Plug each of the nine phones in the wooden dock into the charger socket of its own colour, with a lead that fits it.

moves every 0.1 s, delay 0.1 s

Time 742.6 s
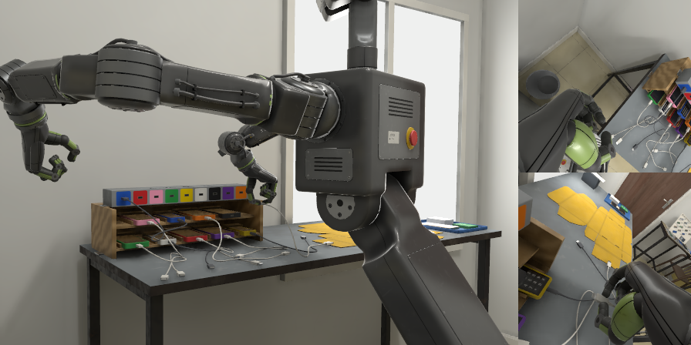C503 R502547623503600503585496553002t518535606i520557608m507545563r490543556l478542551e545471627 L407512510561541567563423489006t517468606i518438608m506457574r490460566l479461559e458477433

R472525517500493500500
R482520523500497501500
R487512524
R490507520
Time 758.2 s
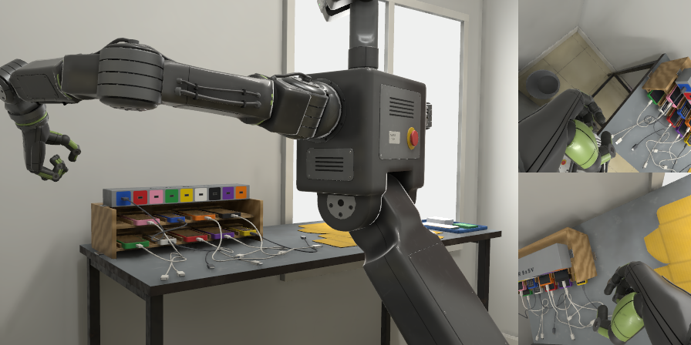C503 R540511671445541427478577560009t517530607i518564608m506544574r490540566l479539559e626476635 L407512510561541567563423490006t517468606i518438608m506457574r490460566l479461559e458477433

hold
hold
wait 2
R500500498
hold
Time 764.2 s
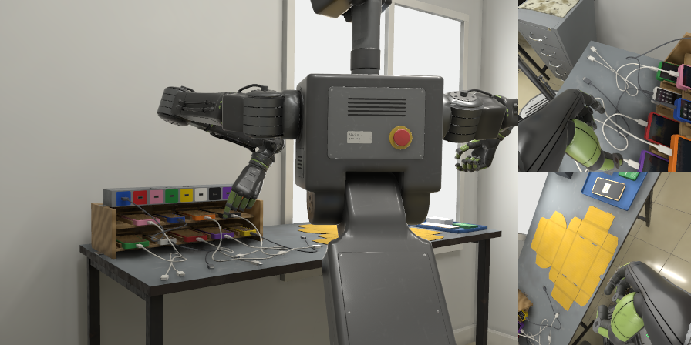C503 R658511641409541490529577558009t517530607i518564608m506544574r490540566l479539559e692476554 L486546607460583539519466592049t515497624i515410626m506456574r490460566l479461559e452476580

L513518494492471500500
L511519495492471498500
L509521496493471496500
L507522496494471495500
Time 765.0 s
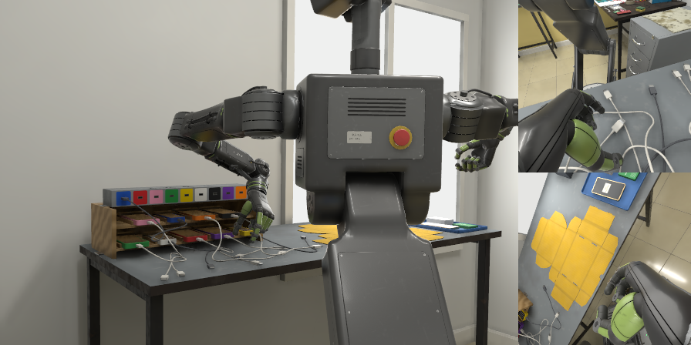C503 R658511641409541490529577558009t517530607i518564608m506544574r490540566l479539559e692476554 L496564601460589476436492577049t515497624i515410626m506456574r490460566l479461559e456491584

L501512498498485497500
L501509498499489497500
L500507498499491498500
L500503498499495499500
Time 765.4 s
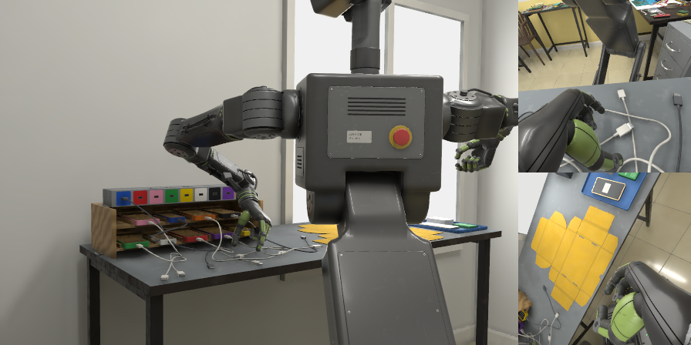C503 R658511641409541490529577558009t517530607i518564608m506544574r490540566l479539559e692476554 L497571600473589463418499557049t515497624i515410626m506456574r490460566l479461559e454497581

hold
hold
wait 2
L498499499
hold
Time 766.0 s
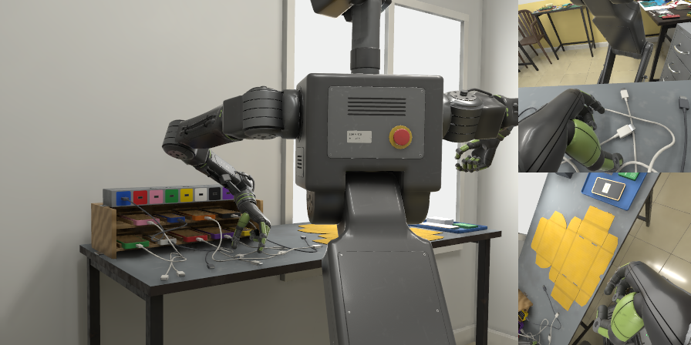C503 R658511641409541490529577558009t517530607i518564608m506544574r490540566l479539559e692476554 L497571600475589462416500555049t515497624i515410626m506456574r490460566l479461559e454497581

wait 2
Lt501495497i500507490
Lt502489489i501511483
Lt501489483i501510484
Lt500492485i501509491
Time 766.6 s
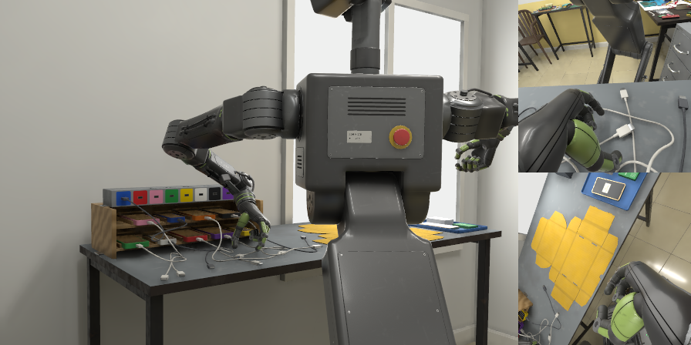C503 R658511641409541490528577558009t517530607i518564608m506544574r490540566l479539559e692476554 L497571600475589462416500555035t516488618i516421613m506456574r490460566l479461559e454497580

Lt500492492i501510498
Lt501490497i501506499
Lt501495500i501505500
Li500502500
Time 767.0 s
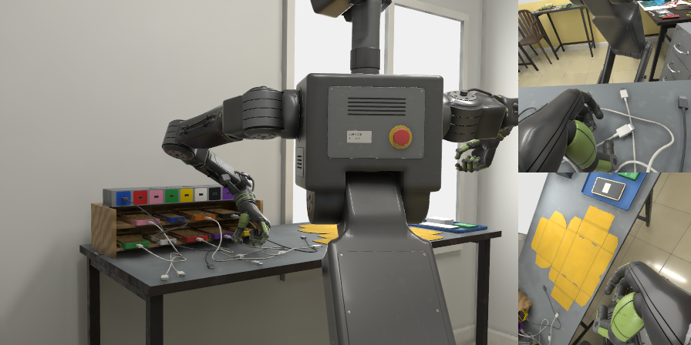C503 R658511641409541490529577558009t517530607i518564608m506544574r490540566l479539559e692476554 L497571600475589462416500555021t517479606i517430608m506456574r490460566l479461559e454497580

hold
Lt500498500
Lt500498499i501503499r500500499
Lt500492497i501509496m500500497r500500497l500500498
Lt500499500i500499500m501500500r499500500l500501500
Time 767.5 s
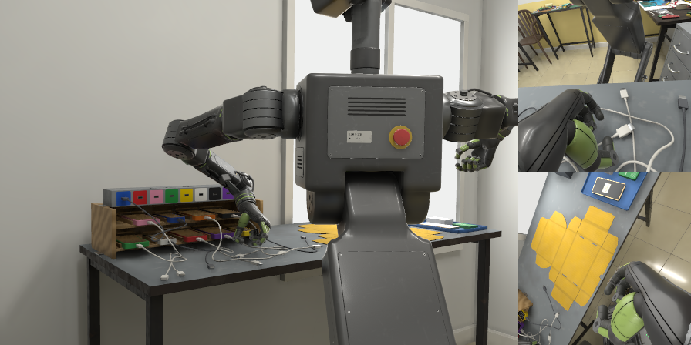C503 R658511641409541490529577558009t517530607i518564608m506544574r490540566l479539559e692476554 L497571600475589462416500555015t517475606i518433607m506457574r490460566l479461559e454497580

Li499497501m500500501r500500501l500500501
hold
hold
L496502496505498497500
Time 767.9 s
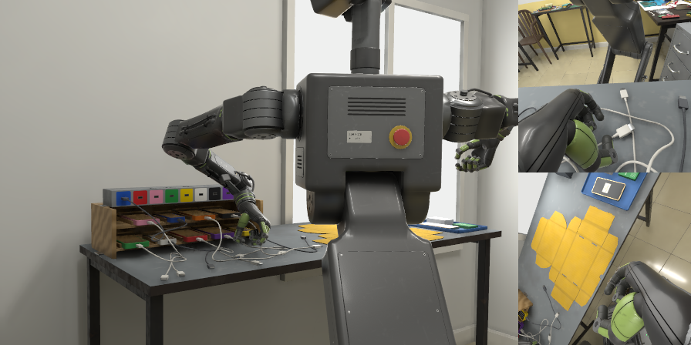C503 R658511641409541490529577558009t517530607i518564608m506544574r490540566l479539559e692476554 L497571600475589462416500555015t517474606i517432607m506457574r490460566l479461560e454497580

L492504492510496494500
L490506490512494493500
L490506490512494492500
L491507491511495493500
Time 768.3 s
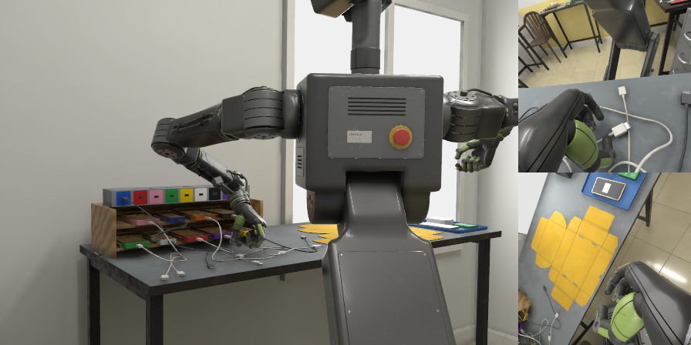C503 R658511641409541490528577558009t517530607i518564608m506544574r490540566l479539559e692476554 L495573598483594472413499550015t517474607i517432607m506457574r490460566l479461560e446496573

L493509492510496494500
L496509495506497496500
L498509498
L500508500
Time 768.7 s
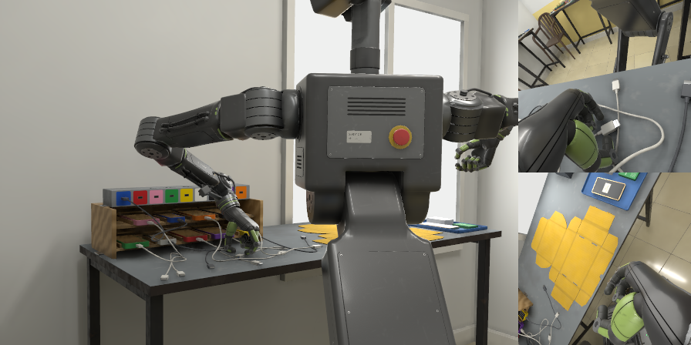C503 R658511641409541490529577558009t517530607i518564608m506544574r490540566l479539559e692476554 L492577595492598484410500544015t517474607i517432607m506457574r490460566l479461560e439496563

L500506499
L500504498
hold
hold
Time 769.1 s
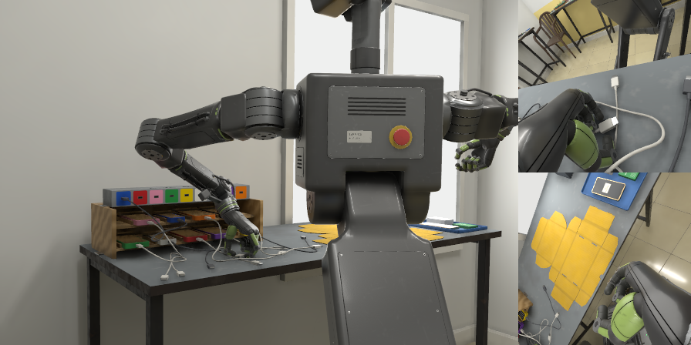C503 R658511641409541490529577558009t517530607i518564608m506544574r490540566l479539559e692476554 L492579596492599485410500544015t518474606i517432607m506457574r490460566l479461560e440497563

hold
L499502498
L499501498t499495501i500504501
hold
Lt500495500i501505500
Li501505500
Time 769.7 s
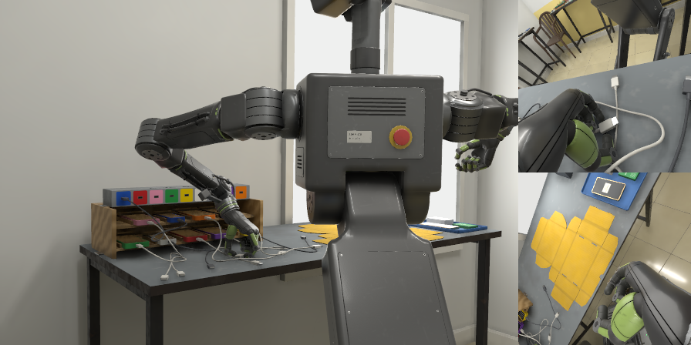C503 R658511641409541490529577558009t517530607i518564608m506544574r490540566l479539559e692476554 L492579596492599485410500544011t518472607i518436608m506457574r490460566l479461560e440497563

Li501505500
Lt500498500i500505500
L500501498t500497500i500505500
Lt499496500i500505500
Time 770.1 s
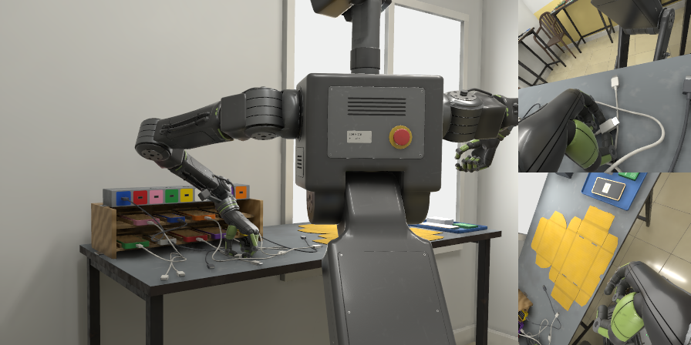C503 R658511641409541490529577558009t517530607i518564608m506544574r490540566l479539559e692476554 L493579596492599485410500544007t518470606i518440608m506457574r490460566l479461560e440497563

Lt500498499i500502499
Lt500494497i501506497m500500497r500500498l500500498
Lt501489495i502510494r500500497
Lt501489495i502511494m500500497l501500497
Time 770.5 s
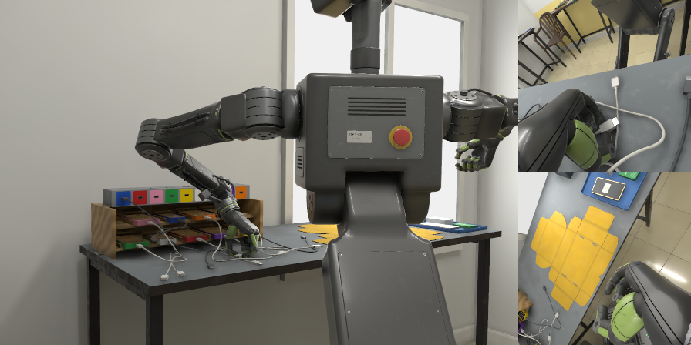C503 R658511641409541490529577558009t517530607i518564608m506544574r490540566l479539559e692476554 L493579596493599485410500544004t518468606i518441608m506457573r490460565l479461559e440497563

Lm500500497r500500497
L499497498i502511495m500500497r500500497l501499498
L499493498m500500497l500500498
L499489499t501492496i502509496m500500497r500500497l500500498
